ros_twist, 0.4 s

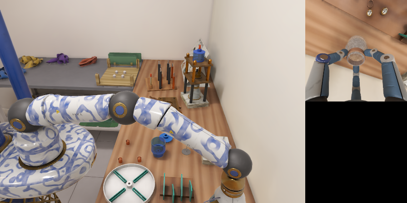R 705 -131 91, 7 -3 -100, 10 100 -2, 45, tips 0 -31 147, 27 16 147, -26 15 147. Base. Camera 514 -513 762, -8 84 -53, 100 9 -1

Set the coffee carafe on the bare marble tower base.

twist: {linear: {x: 0.000, y: 0.000, z: 0.000}, angular: {x: 0.00, y: 0.00, z: 0.00}}
gripper: {position: 0.028}
thumb: {thumb_x: 0.000, thumb_y: 0.039, thumb_z: -0.016}
index: {index_x: -0.049, index_y: -0.028, index_z: -0.025}
middle: {middle_x: 0.042, middle_y: -0.024, middle_z: -0.023}
cmd_vel: {linear: {x: 0.000, y: 0.000}, angular: {z: 0.000}}
